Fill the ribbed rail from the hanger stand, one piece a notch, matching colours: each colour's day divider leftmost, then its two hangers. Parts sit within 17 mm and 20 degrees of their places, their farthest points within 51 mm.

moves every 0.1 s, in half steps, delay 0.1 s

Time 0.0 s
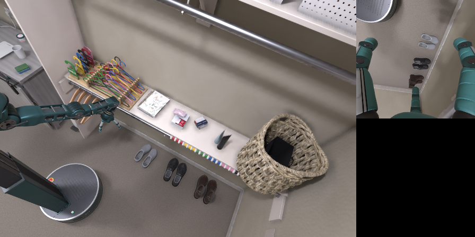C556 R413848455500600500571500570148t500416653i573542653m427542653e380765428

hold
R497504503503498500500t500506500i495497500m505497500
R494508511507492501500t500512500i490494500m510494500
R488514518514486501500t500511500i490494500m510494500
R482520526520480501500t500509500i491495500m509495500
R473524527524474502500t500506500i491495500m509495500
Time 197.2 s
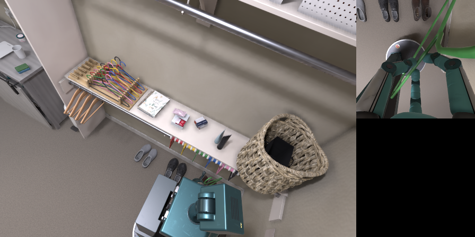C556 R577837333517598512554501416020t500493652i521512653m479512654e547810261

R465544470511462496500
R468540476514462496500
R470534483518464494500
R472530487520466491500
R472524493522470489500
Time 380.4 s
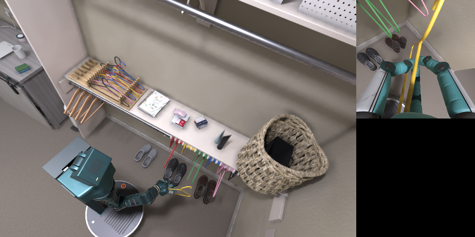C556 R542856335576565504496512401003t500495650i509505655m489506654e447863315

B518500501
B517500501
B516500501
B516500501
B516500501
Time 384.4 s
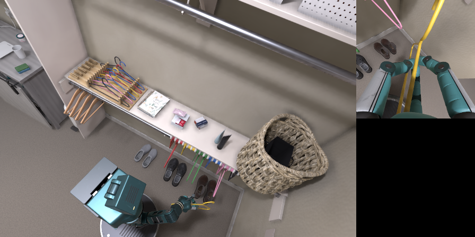C556 R578856312576565505497512401003t500495650i509505655m489506654e484863291

hold
R496498492501494496500
R491496482503488493500
R481490472506482487500
R473482470508478478500
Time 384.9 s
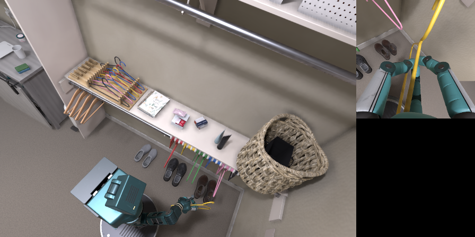C556 R578855310577563509501513401003t500495650i509505655m489506654e483864291

R463474473510474475500
R454470481511472473500
R448470494511470473500
R444472509510470475500
R442476525512468479500
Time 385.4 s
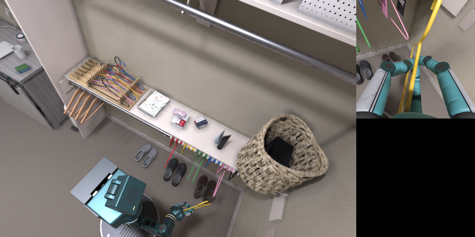C556 R568848305584543533527518406003t500495650i509505655m489506654e474864293

R442480540512466482500
R446486554514466486500
R449492564514464488500
R449496570513462490500
R451498574513462493500
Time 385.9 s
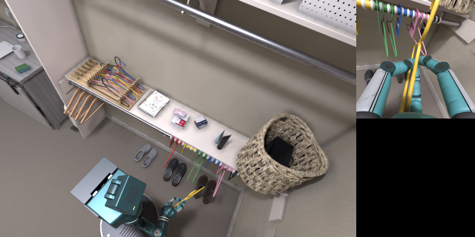C556 R553843317576525560556522420003t500495650i509505655m489506654e468863296

R451500576513462493500
R451502576515462494500
R451502574514462496500
R453502568511466496500
R463502552510474498500
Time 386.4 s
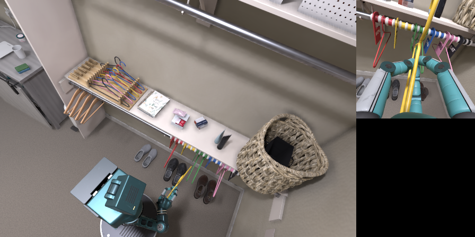C556 R541843335555513582578526443003t500495650i509505655m489506654e463862295

R475502534507482498500
R487502516504490498500
hold
R500500500
hold
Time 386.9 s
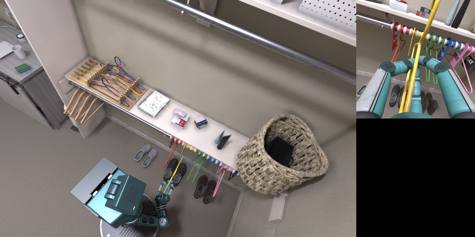C556 R533843345540506591588527460003t500495650i509505655m489506654e462862293

hold
R506510512
R514524527498502499500
R525540543497502497500
R531548553498502496500
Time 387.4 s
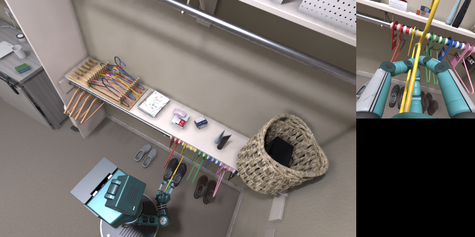C556 R534845348540507591587526459003t500495650i509505655m489506654e463862292

R537548563498502496500
R539544567
R540536571
R541532574
R542528575
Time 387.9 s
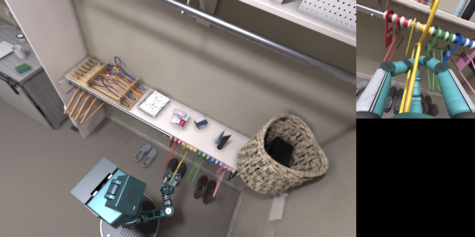C556 R543857364542507591588524458003t500495650i509505655m489506654e471863289

R542524575
R541522574
R539520573
R539518570
R539514570
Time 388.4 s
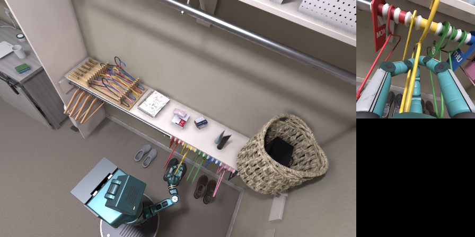C556 R554863383542507591588524458003t500495650i509505655m489506654e486863295

R535512564
R530508558
R528504551
R526504547
R521510540
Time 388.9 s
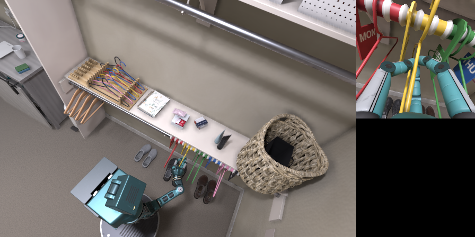C556 R563866400542507591588524458003t500495650i509505655m489506654e499860304

R516520531
R511524519498500499500
R507526511
R502524504
R502520501
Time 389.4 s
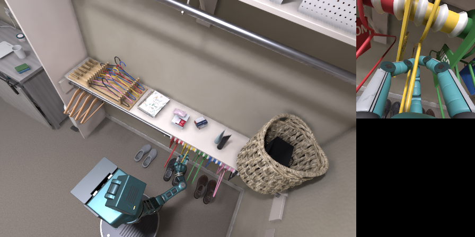C556 R567871407542507591588523458003t500495650i509505655m489506654e505857310

R500512500
hold
hold
Rt500494500i504502500m496502500
hold
Rt500494500i504502500m496502500
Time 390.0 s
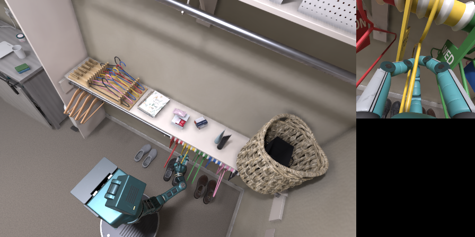C556 R567874407542507591588523458004t500494650i510506655m489507654e506857311

Rt500492501i504502500m496502500
Rt500490502i504502500m496502500
Ri504502500m496502500
Rt500497501i504502499m496502499
Ri504502499m496502499
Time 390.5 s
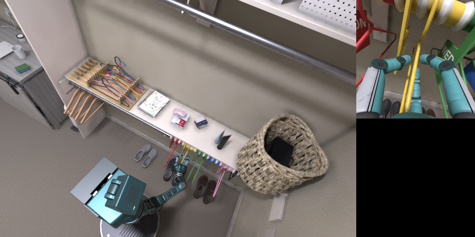C556 R567874407542507591588523458022t500481652i516509655m483510654e506857311

Ri504502499m496502499
Ri504502499m496502499
Ri504502499m497502499
Ri504502499
R500500497
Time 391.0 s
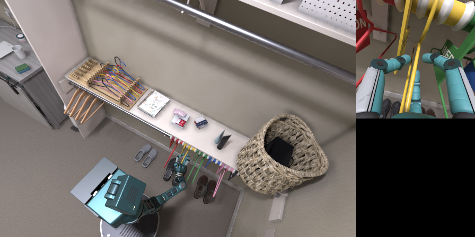C556 R567874407542507591588523458030t500480652i521512653m478513653e506857311

R494498485
R487496469
R478492454
R472488442
R464478427
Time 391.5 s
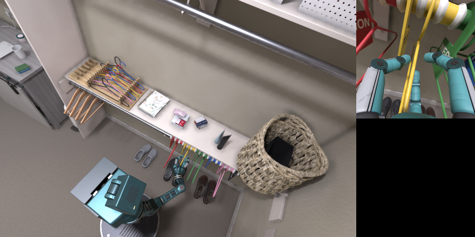C556 R564873402542507591588523458033t500480652i523514652m477514652e501859306

R457468419
R458458431495502506500
R468452451488506511500
R479446481482510516500
R487442500478514521500
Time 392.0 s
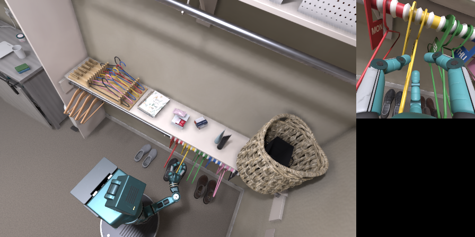C556 R555865384543513589586525455033t500480652i523514652m477514652e486863295

R490438510477516525500
R488436508479518526500
R484436507479520526500
R481438508480522525500
R480438509482524526500
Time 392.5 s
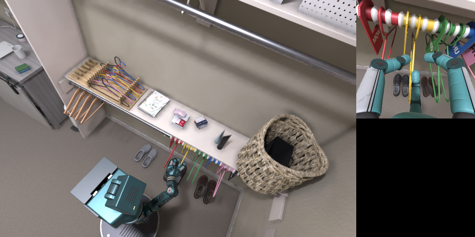C556 R552850385550540577572530438033t500480652i524514652m476514652e487863297

R480438509484524526500
R482440509487526523500
R486444512489526520500
R488458508492522517500
R492470507496514512500
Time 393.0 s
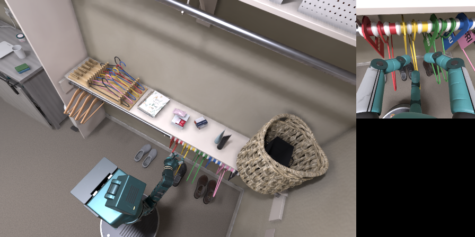C556 R547835387555559559550533420033t500480652i524514652m476514652e497859311

R496486502
R498496499500502503500
hold
R500500500
hold
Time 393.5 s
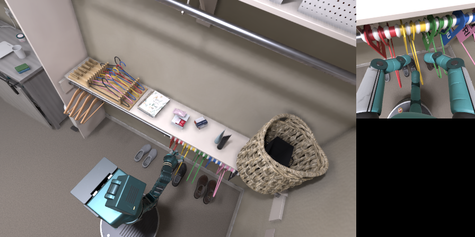C556 R546831387555564554542534416033t500480652i524514652m476514652e500857316

B497500500
B491500501
B484500502
B477500502
B470500503
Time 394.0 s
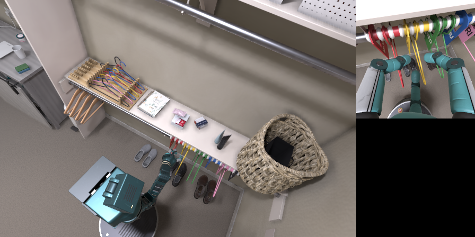C556 R542831390555564554543534416033t500480652i524514652m476514652e497857318

B464500504
B458500504
B452500505
B447500505
B443500506
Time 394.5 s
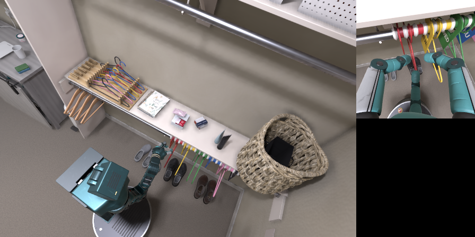C556 R526831401554564555544534417033t500480652i524514652m476514652e481857329

B438500506
B434499507
B431499507
B429499506
B426500505
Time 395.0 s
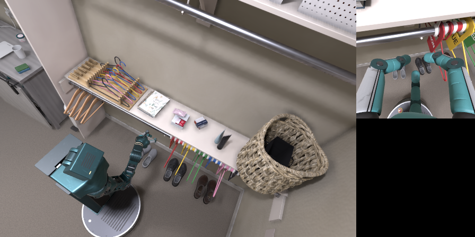C556 R493831422553564556546534418033t500480652i524514652m476514652e453857347

B424500506
B423499507
B422499509
B423499507
B425500505
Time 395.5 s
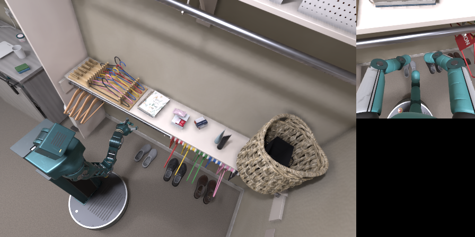C556 R457831445551564557548534419033t500480652i524514652m476514652e419857369

B426500506
B427500507
B430499508
B433499507
B437500505
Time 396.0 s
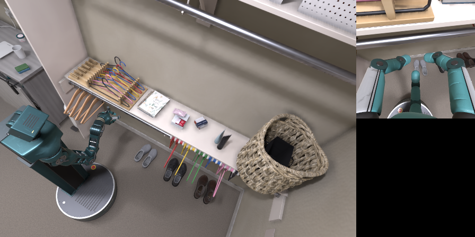C556 R422831465550564559550534420033t500480652i524514652m476514652e386857388

B441500503
B446500505
B451500506
B457500504
B463500504
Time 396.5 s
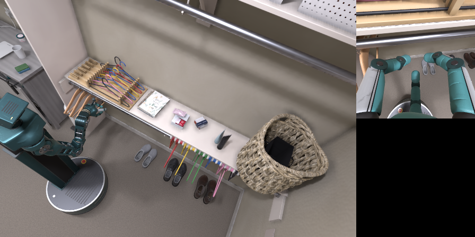C556 R395831480549564559551534421033t500480652i524514652m476514652e359857403

B469500504
B476500503
B482500501
B489500501
hold
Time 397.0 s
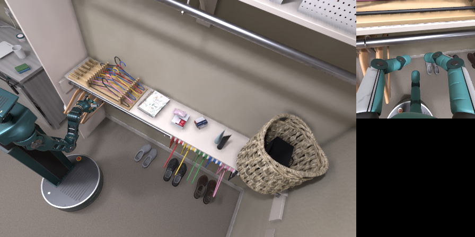C556 R383831487549564560552534422033t500480652i524514652m476514652e346857410

hold
hold
hold
hold
R499498502
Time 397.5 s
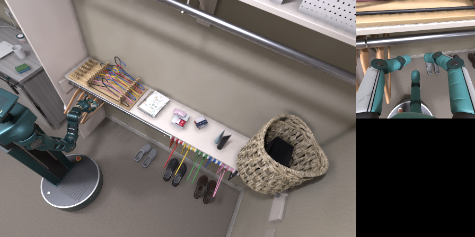C556 R382831487548564560552534422033t500480652i524514652m476514652e345857411

R499486507499506502500
R500470513499512502500
R498448524499520504500
R495432532499528507500
R491420534502534510500
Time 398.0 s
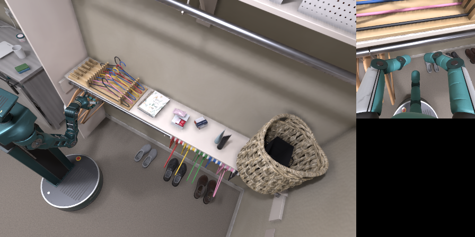C556 R382823490553565554543535417033t500480652i524514652m476514652e346853418

R491416534502536510500
R490418535501536511500
R490420535501536511500
R491424537501536511500
R494428539500536513500
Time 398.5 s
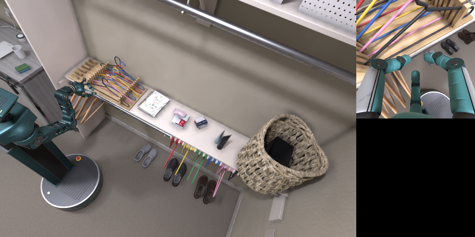C556 R380803499561571537511539408033t500480652i524514652m476514652e344835445

R498434544500536513500
R501440547498536512500
R506454546500532510500
R513472541499524507500
R518500525499514504500
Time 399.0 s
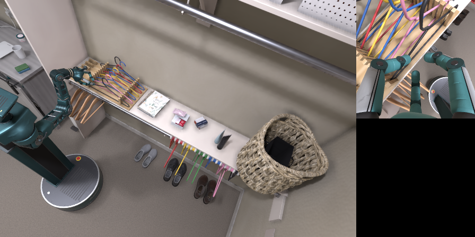C556 R380789509561577519481537409033t500480652i524514652m476514652e338813461

R520518511
R513518500
R506508499
hold
hold
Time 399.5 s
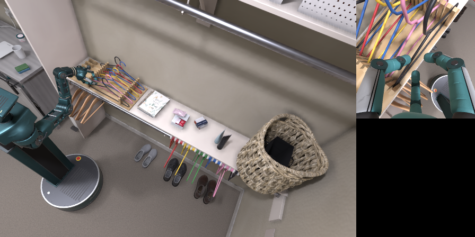C556 R384790512560579514474536410033t500480652i524514652m476514652e339812461

R506512499
R516526500499500502500
R524540499
R528544500497502503500
R526542503
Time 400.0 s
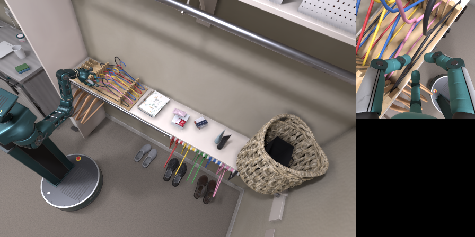C556 R387796512560579514474535410033t500480652i524514652m476514652e341815459

R523534503
R517528504
R516522503
R515518504
R515514504
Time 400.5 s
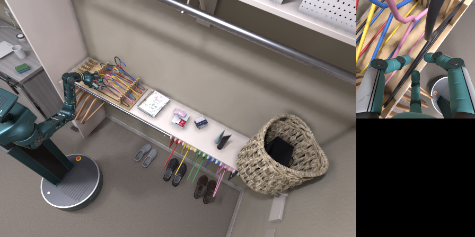C556 R392804513559580513473534410033t500480652i524514652m476514652e344820456

R507510503
R503504503
hold
hold
Rt500505501i496498501m504498501
hold
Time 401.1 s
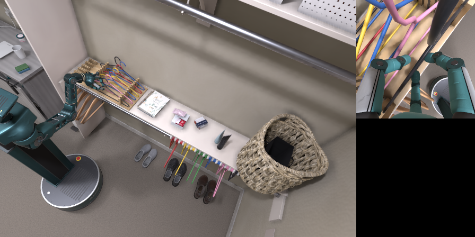C556 R394806514559580513473534410033t500480652i524514652m476514652e345821455

Rt500506501i496498501m504498501
Rt500508499i496498501m504498501
Rt500508498i496498501m504498501
Ri495497500m505497500
Ri494496499m506497499
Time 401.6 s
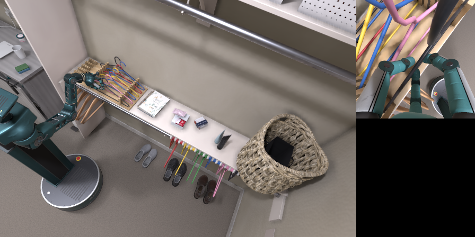C556 R394806514559580513473534410018t500491652i518511654m482511654e345821455

Ri493496498m507496498
hold
hold
hold
R498486499
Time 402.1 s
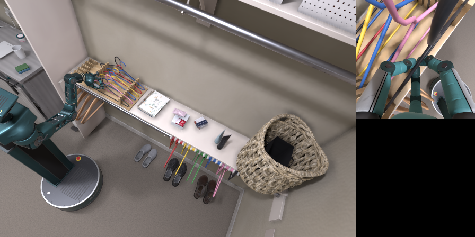C556 R394806514559580513473534410005t500493651i511506653m489506652e345821455

R498472499
R499458502498500499500
R497452503
R493440502497500497500
R489432504498500496500
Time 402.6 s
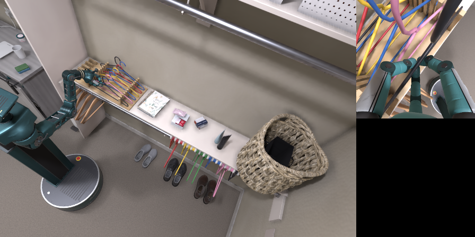C556 R393797514559579512473534410004t500493651i511506653m490506652e346815458

R483424502497500495500i500500499
R480422499497500495500
R475418493494500495500
R472418487494502495500
R468416485492502494500t500501500i500500501
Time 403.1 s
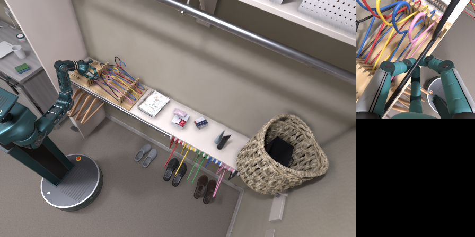C556 R389777514563577509475531408004t500493651i511506652m490506652e343800464

R467418486492502494500
R470416489492502491500i499499501
R475418493492502491500
R481434495493502492500i498499500
R488454498497502495500t500501499i498499499
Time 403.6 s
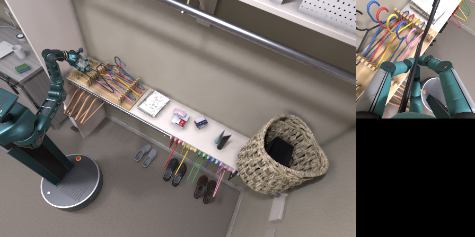C556 R381756511568573502475527407004t500494652i510506653m490506652e336782469

R494478501498500496500
Rt500500499i500500498
hold
Ri501500500
R498498496t500500501
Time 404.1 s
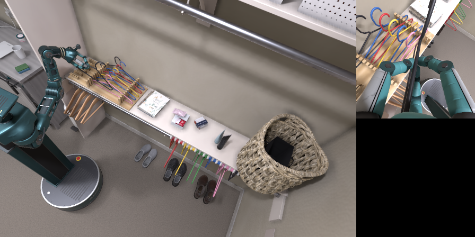C556 R380752511570572501475526407004t500493651i510506652m490506652e333777469

R491498482500504500500i501501501
R481500467500510500500i501500501
R468502444500518500500t500501501
R468508428498524499500
R500536436496522499500t500501500i499499499
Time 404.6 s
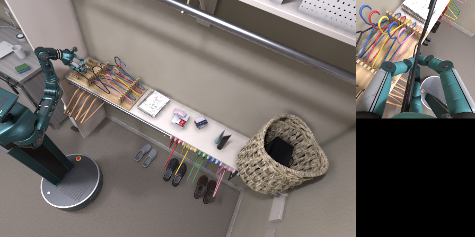C556 R376752502570572495467526409005t500493653i512507653m490506652e330778469

R541566456493514497500t500500499i498499498
R566584466491510495500t500500498i497498498
R567588464489506494500t500500497i497498498
R555586454491504492500t500500497
R541586443492502491500i498499500
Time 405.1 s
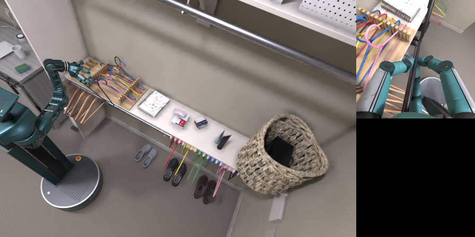C556 R387771490571568484459522412004t500493651i509505652m490506652e335796467

R528582433493500492500t500502499i500500501
R520582427493498492500t500504500i502501502
R515582424492496494500t500507499i503502502
R515582424492494494500t500507499i504502502
R517580431494488495500t500506499
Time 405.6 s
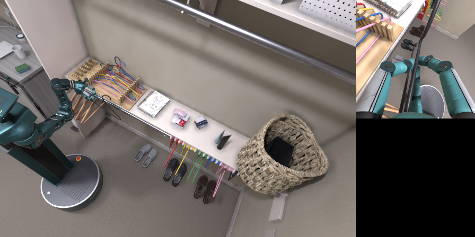C556 R394792472576562481462520409003t500496650i511506653m490506652e340822456

R521576442494484498500t500497501i498499498
R518560458497486500500
R513540472499490502500i497498498
R506520487t500498501i497498498
Ri499499499
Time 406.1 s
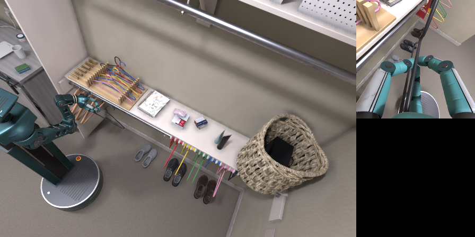C556 R398807460579560489473518405004t500493651i510506652m489506652e344840440

hold
Ri501501501
Rt500501499i502501502
Rt500502498 B502500500
Rt500503498 B506500500
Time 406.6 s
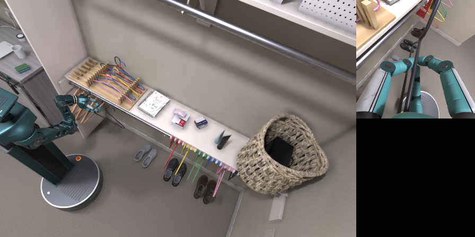C556 R398808460579561488473517405005t500493652i511506652m490506652e344841439

Ri499500499 B512500500
Rt500502500i498499498 B517500499
Rt500501501i497498498 B521500499
Ri497498498 B526500498
Rt500500501 B530500498
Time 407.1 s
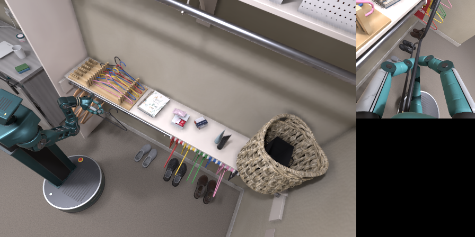C556 R404808458579560488473517405004t500494652i511506652m490506652e350841436

Rt500499500 B535500498
Rt500498500 B539500498
R501500498i498499500 B544500498
B547500498
Rt500503498i502501502 B551500497
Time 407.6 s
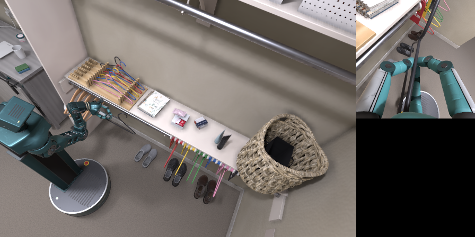C556 R423807447579560488472517406004t500492652i509505652m490506652e367841427

Rt500505497i502501501 B555500497
Rt500506497i503502501 B558500497
Rt500505497i503502500 B562500497
Rt500503499 B565500497
Rt500501500i501500499 B567500496
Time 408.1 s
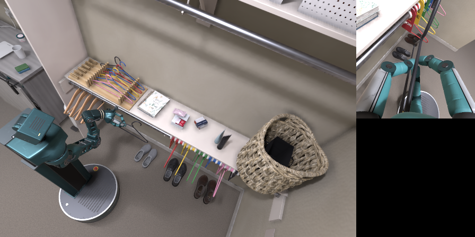C556 R450807433579560487471517406004t500496650i512507653m490506652e392841414

Rt500499501i499499499 B569500496
Rt500498501i496498499 B572500496
Rt500497501i495497499 B574500497
Rt500497501i496498500 B576499496
Ri496498500 B577499496
